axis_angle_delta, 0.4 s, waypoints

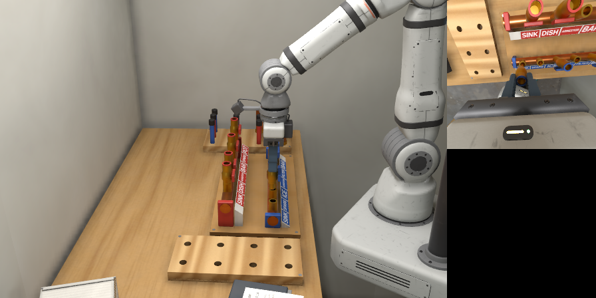R 327 204 180, 0 0 -100, 54 -84 0, 23. Base. Camera -246 1136 749, 55 -71 -43, -80 -61 -2

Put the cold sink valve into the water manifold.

position: -0.1 -0.4 -1.1; rotation: -0.98 -0.19 0.07 0.3; gripper: 1.5
base: 0.0 0.0 0.0
